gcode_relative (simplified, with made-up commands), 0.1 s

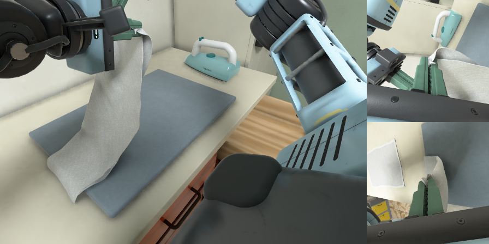R 581 -337 1205, 26 53 -81, 8 -85 -53, 3. L 471 -308 1206, 20 -95 -22, 0 23 -97, 3. Head -52 40. Camera 174 -68 1299, 47 -61 -64, -79 -61 0

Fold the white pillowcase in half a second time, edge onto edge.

T1 G91 G1 X0.0 Y0.1 Z0.0 A0.0 B0.0 C0.0 S5.1
T2 G91 G1 X0.0 Y0.0 Z0.0 A0.0 B0.0 C0.0 S5.5
